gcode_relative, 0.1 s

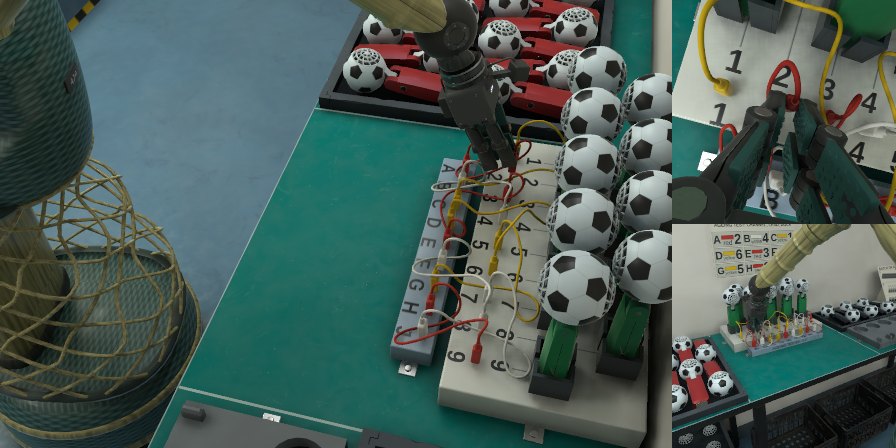R 935 -173 101, 40 -9 -91, -20 -98 1, 11. Camera 798 -1071 889, -9 68 -73, 100 8 -5

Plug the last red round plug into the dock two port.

G91 G1 X0.8 Y1.7 Z-0.6 A0.0 B0.0 C2.0 S5.6
